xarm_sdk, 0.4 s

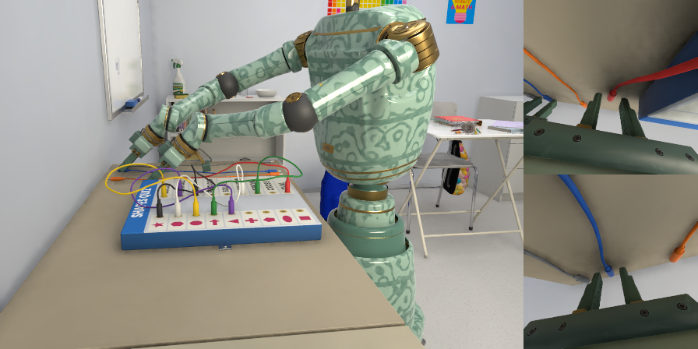R 709 -304 21, 64 -29 -71, 41 91 0, 30. L 661 -105 23, 63 -31 -71, 43 90 0, 30. Base. Camera 859 1096 359, -39 -88 -26, -91 40 1
right.set_servo_cartesian([709.0, -304.1, 20.7, -179.6, 44.4, 156.1])
right.set_gripper_position(233)
left.set_servo_cartesian([660.6, -104.6, 22.5, 180.0, 44.8, 154.2])
left.set_gripper_position(235)
base.move(0.0, 0.0, 0.0)

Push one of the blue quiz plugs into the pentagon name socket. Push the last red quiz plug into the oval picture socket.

right.set_servo_cartesian([708.5, -303.8, 11.0, -179.7, 44.4, 156.1])
left.set_servo_cartesian([660.1, -104.3, 12.9, 179.9, 44.7, 154.6])
base.move(0.0, -0.1, 0.0)
